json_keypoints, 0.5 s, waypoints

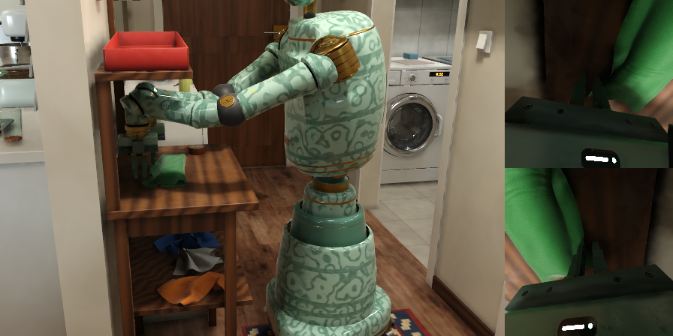R 602 -49 804, 0 1 -100, 100 1 0, 14. L 627 94 810, 1 0 -100, -100 0 -1, 14. Base. Camera 572 1622 1324, -17 -93 -31, -98 18 0
{"right": {"points": [602.0, -50.4, 924.1, 584.7, -49.4, 804.2, 619.1, -49.1, 804.1]}, "left": {"points": [626.2, 93.5, 929.5, 610.0, 93.7, 809.4, 643.8, 93.8, 809.6]}, "base": [0.0, 0.0, 0.000]}

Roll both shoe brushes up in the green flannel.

{"right": {"points": [601.7, -50.3, 924.2, 584.4, -49.4, 804.2, 618.8, -49.1, 804.2]}, "left": {"points": [626.1, 95.2, 936.7, 609.9, 95.4, 816.6, 643.6, 95.5, 816.8]}, "base": [0.1, -0.1, 0.000]}
